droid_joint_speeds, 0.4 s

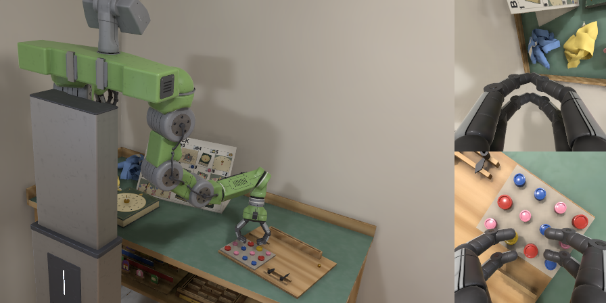R joints 22 -8 50 49 35 -133 -88, 392 -390 836, -32 -13 -94, -39 92 1, 38, tips 19 -27 131, 18 27 131, -18 27 131, -18 -27 131. L joints 35 -10 95 49 67 -133 13, 530 425 1190, 52 1 -85, -84 17 -51, 0, tips 19 4 146, 18 -5 145, -18 -5 146, -18 4 146. Torso joints 784. Base. Camera -1028 -926 1816, 84 40 -37, 46 -88 9

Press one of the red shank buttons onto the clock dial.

[0.00, 0.01, -0.02, 0.00, -0.02, 0.03, -0.01, 0.72, 0.000, 0.007, 0.000, 0.000, -0.006, 0.000, 0.000, -0.006, 0.000, 0.000, 0.006, 0.000, 0.00, 0.00, 0.00, 0.00, 0.00, 0.00, 0.00, 1.00, 0.000, 0.000, 0.000, 0.000, 0.000, 0.000, 0.000, 0.000, 0.000, 0.000, 0.000, 0.000, 0.000, 0.000, 0.000, 0.000]
